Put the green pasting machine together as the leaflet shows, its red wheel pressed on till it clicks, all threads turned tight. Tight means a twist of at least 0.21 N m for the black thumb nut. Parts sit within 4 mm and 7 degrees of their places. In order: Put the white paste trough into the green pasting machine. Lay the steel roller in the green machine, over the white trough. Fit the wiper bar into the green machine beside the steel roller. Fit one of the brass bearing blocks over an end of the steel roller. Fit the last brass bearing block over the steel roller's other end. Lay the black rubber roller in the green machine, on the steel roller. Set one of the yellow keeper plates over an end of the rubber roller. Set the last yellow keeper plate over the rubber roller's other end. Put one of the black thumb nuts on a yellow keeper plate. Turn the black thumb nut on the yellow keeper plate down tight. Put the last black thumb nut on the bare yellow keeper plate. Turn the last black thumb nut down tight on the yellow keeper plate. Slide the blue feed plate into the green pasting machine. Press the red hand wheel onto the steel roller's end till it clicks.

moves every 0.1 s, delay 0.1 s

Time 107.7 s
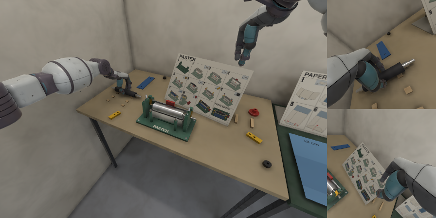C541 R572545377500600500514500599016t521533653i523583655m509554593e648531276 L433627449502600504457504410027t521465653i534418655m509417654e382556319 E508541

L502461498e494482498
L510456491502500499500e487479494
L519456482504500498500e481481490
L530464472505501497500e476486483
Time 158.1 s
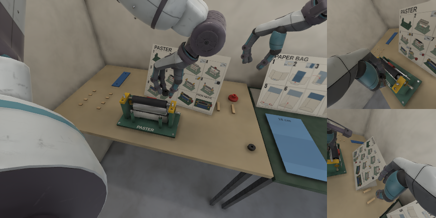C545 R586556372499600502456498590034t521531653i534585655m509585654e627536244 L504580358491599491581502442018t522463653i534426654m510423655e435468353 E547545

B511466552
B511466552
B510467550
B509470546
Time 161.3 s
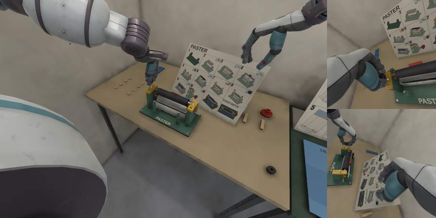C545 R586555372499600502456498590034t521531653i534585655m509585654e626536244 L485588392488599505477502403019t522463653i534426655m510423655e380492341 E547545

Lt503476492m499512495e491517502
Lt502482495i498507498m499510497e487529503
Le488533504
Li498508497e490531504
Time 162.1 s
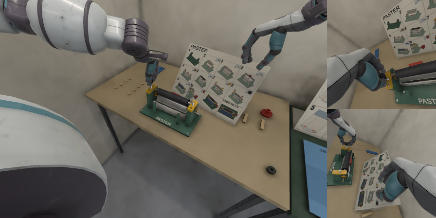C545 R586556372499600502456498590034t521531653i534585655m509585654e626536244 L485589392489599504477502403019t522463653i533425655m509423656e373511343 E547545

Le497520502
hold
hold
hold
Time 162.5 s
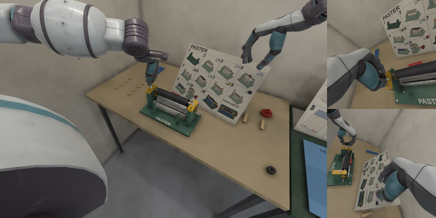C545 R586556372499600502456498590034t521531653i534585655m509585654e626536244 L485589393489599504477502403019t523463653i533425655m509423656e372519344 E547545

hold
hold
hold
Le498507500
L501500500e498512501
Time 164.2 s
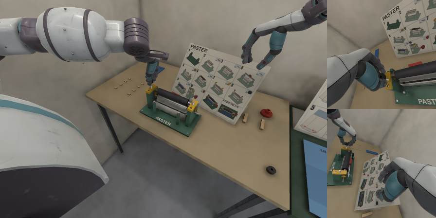C545 R586556372499600502456498590034t521531653i534585655m509585654e626536244 L485589392489599504478501403019t522463653i533425654m509423656e371530345 E547545

L500500500
hold
L500500500500501500500e499505501
L500500500e499506500
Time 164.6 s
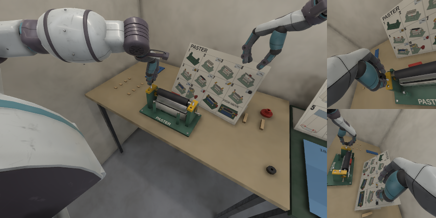C545 R586555372499600502456498590034t521531653i534585655m509585654e626536244 L485588392489599504478502403019t522463653i533425654m509423656e371531345 E547545

Le500506501
hold
hold
hold
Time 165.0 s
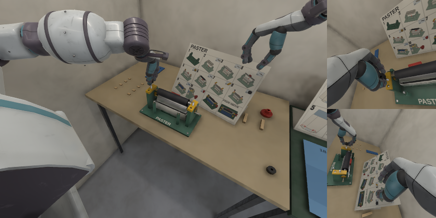C545 R586556372499600502456498590034t521531653i534585655m509585654e626536244 L485589393489599504477501403019t522463653i533425654m509423656e371533345 E547545

Re500500499 L500499500e501505501
Le501506501
L500499500501500500500
hold
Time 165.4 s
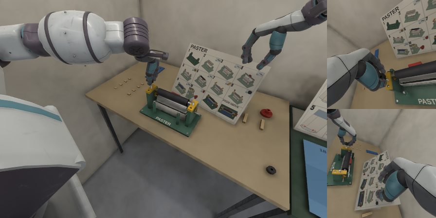C545 R586556372499600502456498590034t521531653i534585655m509585654e626536244 L485588393489599504477502403019t522463653i533425654m509423656e371534345 E547545

Re500500499 Le501505501
hold
hold
hold
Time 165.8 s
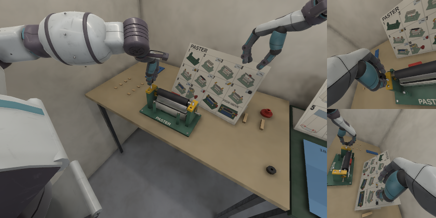C545 R586556372499600502456498590034t521531653i534585655m509585654e626536244 L485588392489599505477502403019t522463653i533425654m509423656e371536345 E547545

Re499500500 L500500500e501504501
Le501505501
hold
hold
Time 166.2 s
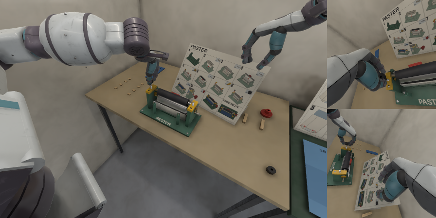C545 R586556372499600502456498590034t521531653i534585655m509585654e626536244 L485589393489599505477502403019t522463653i533425654m509423656e371537345 E547545

hold
hold
L500503500500499502500
L500506500501499503500t500482495i499507498
L501508500
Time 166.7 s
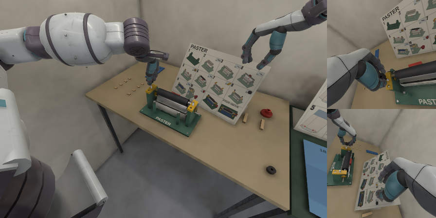C545 R586555372499600502456498590034t521531653i534585655m509585654e626536244 L485589392488599505478502403019t522463653i533425654m509423656e372537345 E547545

L501508500500500501500
L500508499500500501500
L499508499
L500509500
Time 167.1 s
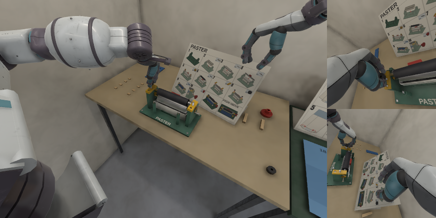C545 R586556372499600502456498590034t521531653i534585655m509585654e626536244 L485592392485599505478502402019t522463653i534425655m509422656e373537346 E547545

L500509500
L500506500
hold
Lt500480494i499509497m499512495
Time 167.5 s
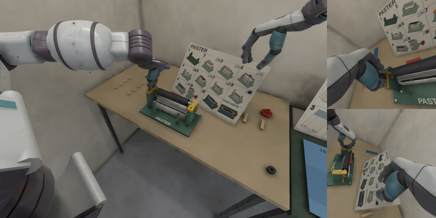C545 R586556372499600502456498590034t521531653i534585655m509585654e626536244 L485596392485599505478502403019t522463653i534425655m509423656e373537347 E547545

Lt500478493i499510497m499513494
Lt501475492i498511496m499514493
Lm499514494
L499501500500501500500i498510497
L499501500500510500500
L499501500500520500500
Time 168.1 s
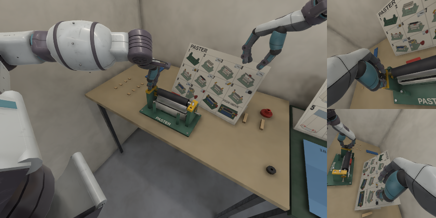C545 R586556372499600502456498590034t521531653i534585655m509585654e626536244 L485596392485599506476502403018t522463653i534426654m508423655e373537346 E547545

L499501499500531500500
L499501499500540500500
L499501499500541499500e476502474
L499501499500538499500
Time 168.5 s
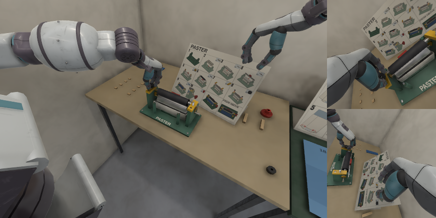C545 R586555372499600502456498590034t521531653i534585655m509585654e626536244 L485596392489599512433501425018t521463653i534426655m508423655e364537338 E547545

L499501500499535499500
L499501500499534499500e495501493
L499501500500534499500
L500501500500534499500
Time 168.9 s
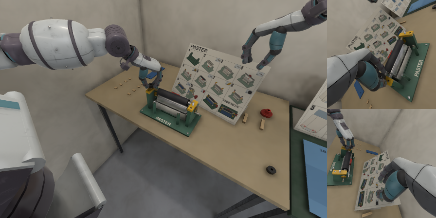C545 R586556372499600502456498590034t521531653i534585655m509585654e626536244 L485596392496599516405501468018t521463653i534426655m508423655e359537332 E547545

L500501500499534500500
L500502500499535500500
L500501500499533500500
L501501500499527500500
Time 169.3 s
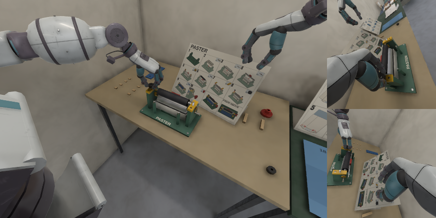C545 R586555372499600502456498590034t521531653i534585655m509585654e626536244 L485596391505599515402502518018t521463653i534427654m508423655e361537334 E547545

L501501500500518500500
L502501499500509500500
hold
hold
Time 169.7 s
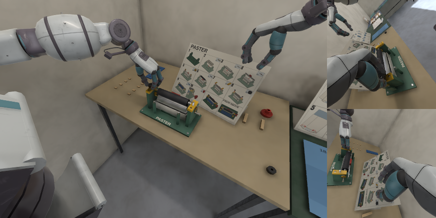C545 R586556372499600502456498590034t521531653i534585655m509585654e626536244 L485596391508599514408502539018t521464653i534427654m508424655e365537338 E547545

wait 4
Lt500486496i499505498m500507497
Lt500499500i500501500m500501500
Lt500501500i500499500m500499500
hold
Lt500499500i500498500m500498500
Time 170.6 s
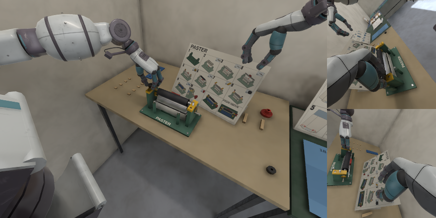C545 R586556372499600502456498590034t521531653i534585655m509585654e626536244 L485596391508599514408502539021t521467654i534427654m508423655e365537339 E547545

Lt500499500i500498500
Lt500502499i500495500m500495500
Lt500505499i500490500m500492500
Lt500509499i500487500m500490499
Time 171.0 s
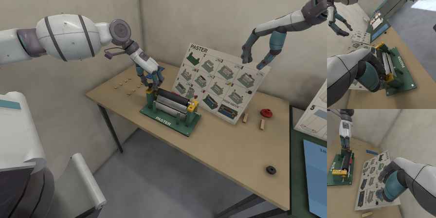C545 R586556372499600502456498590034t521531653i534585655m509585654e626536244 L485596391508599514408502539027t521469654i534423654m508420655e365537339 E547545

Lt500512499i500486500m501489499
Lt500509500i500488500m501490500
Lt500504500
hold
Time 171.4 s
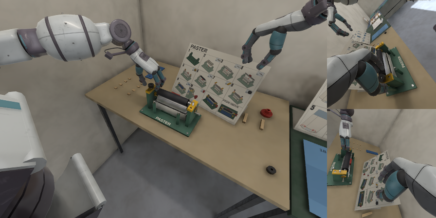C545 R586556372499600502456498590034t521531653i534585655m509585654e626536244 L485596391508599514408502539053t521480653i534407654m509407654e365537339 E547545

hold
L505500504496500502500
L517500511489500506500
L527501511487500508500
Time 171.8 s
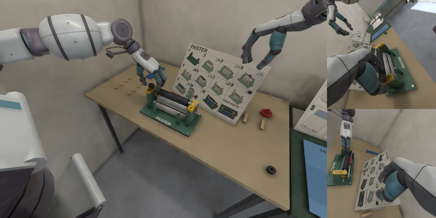C545 R586555372499600502456498590034t521531653i534585655m509585654e627536244 L487596392506599509408502539055t521480653i534405654m509405655e367537340 E547545

L530501503t500499500
L525500491
L516499481t501496500
L505498477t503495500
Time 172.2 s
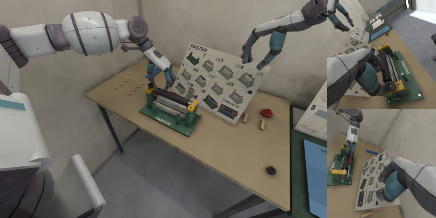C545 R586556372499600502456498590034t521531653i534585655m509585654e626536243 L497596391500600500408500539057t517482653i534405654m509405655e378537350 E547545

L494499477500500500500t507496501
L484501483t509500501
L477501493t509504501
L477501505t506506501
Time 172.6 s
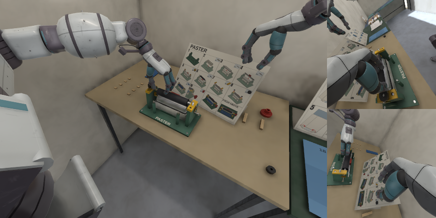C545 R586556372498600502456498590034t521531653i534585655m509585654e626536244 L495596384499600500408499540048t522473653i534405654m509405655e375537349 E547545

L482501515t502508501
L492502521t498508501
L504501522t495507500
L514501518t493504500
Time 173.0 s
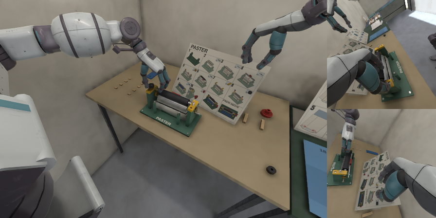C545 R586555372499600502456498590034t521531653i534585655m509585654e627536244 L489596390500600500408500539056t529481654i534405654m509405655e373537346 E547545

L522501508t491499500
L522500496t492494500
L518499484t496489499
L507499478t501487499
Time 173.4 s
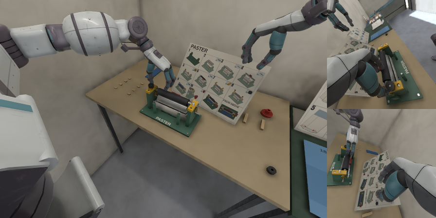C545 R586556372499600502456498590034t521531653i534585655m509585654e626536244 L497596391500600499408500539063t516488653i534405654m509405655e378537351 E547545

L495499477t506489500
L484500482t509494500
L477501493t509500501
Re499500500 L477501505t507504501e486503487
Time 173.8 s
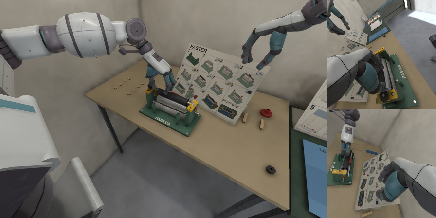C545 R586556372498600502456498590034t521531653i534585655m509585654e626536244 L495596384499600500408499540046t519471652i534405654m509405655e375537349 E547545

L482501516t504507501
L491501523t500509501
L502502523t495510501
L514502518t490508501
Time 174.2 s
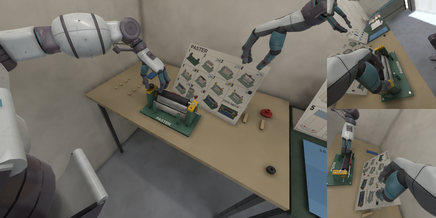C545 R586556372499600502456498590034t521531653i534585655m509585654e627536244 L490596390500600499408500539052t533478653i534405654m509405655e373538346 E547545

L522501509t489501500
L524500497t489495499
L518500485t493489499
L507499478t499487500
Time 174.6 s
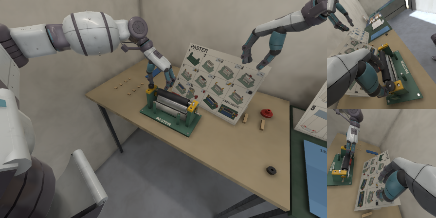C545 R586556372499600502456498590034t521531653i534585655m509585654e626536244 L497596391500600499408500539063t516489653i534405654m509405655e378537351 E547545

L495499477t504489500
L485500482t508493501
L477501493t509499501
L477501505t508503501
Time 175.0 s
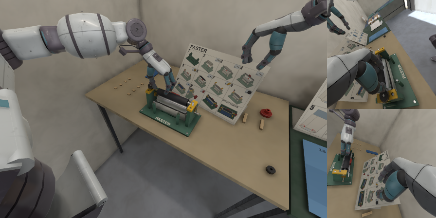C545 R586556372498600502456498590034t521531653i534585655m509585654e626536244 L495596384500600500408500540046t517471652i534405654m509405655e375537349 E547545

L482501516t505509501
L491501522t500512501
L503502523t495514501
L509502523t490512501
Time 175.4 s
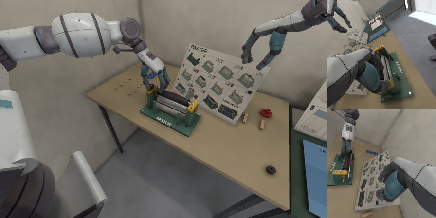C545 R586556372499600502456498590034t521531653i534585655m509585654e627536244 L490596390500600499408500539051t533476653i534405654m509405655e373537346 E547545

L508502519t488504500
L497501509t489498499
L481499496t495496499
L475498489t500496500
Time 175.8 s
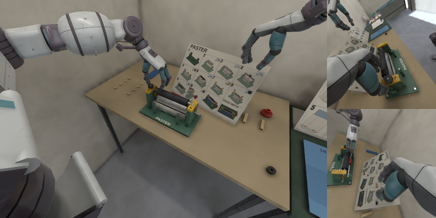C545 R586556372498600502456498590034t521531653i534585655m509585654e626536244 L489596395500600499408500539059t519484653i534405654m509405655e375537349 E547545

L484498492t503496500
hold
hold
hold
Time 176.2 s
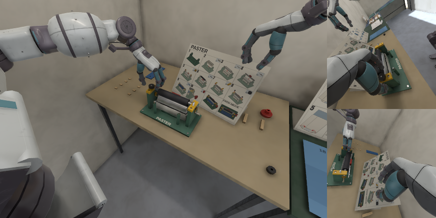C545 R586556372499600502456498590034t521531653i534585655m509585654e627536244 L485596392500600500408500539054t521480653i534405654m509405655e371537345 E547545

hold
hold
hold
hold
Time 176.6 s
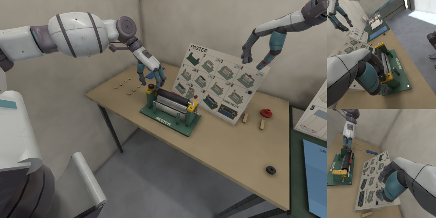C545 R586556372499600502456498590034t521531653i534585655m509585654e626536244 L485596392500600500408500539054t521479653i534405654m509405655e371537345 E547545

hold
hold
hold
L505501497
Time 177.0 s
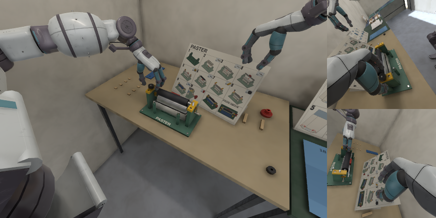C545 R586556372499600502456498590034t521531653i534585655m509585654e626536244 L484596392500600500408500539054t521479653i534405654m509405655e371537345 E547545

L511501496
L518501501
L522500507
L524500504
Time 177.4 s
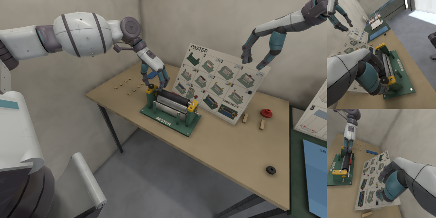C545 R586556372499600502456498590034t521531653i534585655m509585654e626536244 L490596392500600500408500539057t522482653i534405654m509405655e374537347 E547545

L523500496t499495500
L517500486t501492500
L508500479t504491500
L496499477t507492500
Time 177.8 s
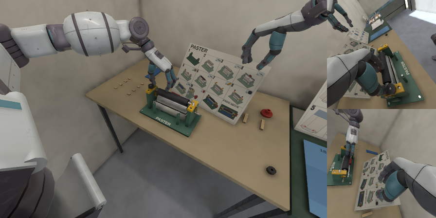C545 R586556372499600502456498590034t521531653i534585655m509585654e626536244 L498596390500600500408500540056t515482653i534405654m509405655e379537351 E547545

L486500480t510495500
L478500491t509501501
L476500502t506504501
L482501513t503508501
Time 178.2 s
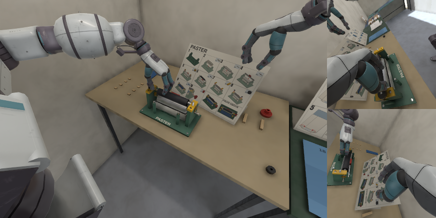C545 R586556372499600502456498590034t521531653i534585655m509585654e626536244 L493596384500600500408500540045t524470652i534405654m509405655e374537347 E547545

L489501520t499509501
L501501522t496507501
L509501521t491508501
L509501518t489504500
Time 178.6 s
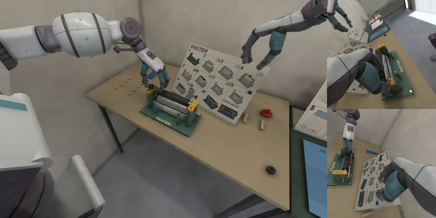C545 R586556372499600502456498590034t521531653i534585655m509585654e627536244 L490596391500600499408500539057t532482654i534405654m509405655e373537347 E547545

L502500514t488498499
L487500502t494497499
L476499491t499497499e481502483
L480498490t501497500e484503486
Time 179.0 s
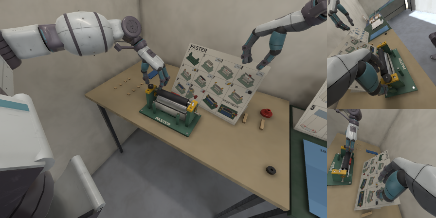C545 R586556372498600502456498590034t521531653i534585655m509585654e626536244 L487596394500600500408500539057t519482653i534405654m509405655e374537348 E547545

Lt502498500
L500500500
hold
hold
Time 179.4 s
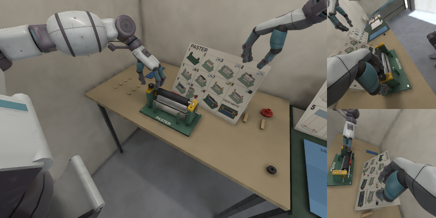C545 R586555372499600502456498590034t521531653i534585655m509585654e626536244 L484595392500600500408500539055t521480653i534405654m509405655e370537344 E547545

hold
hold
hold
L500501501500490500500t501499500i500501500m500502500
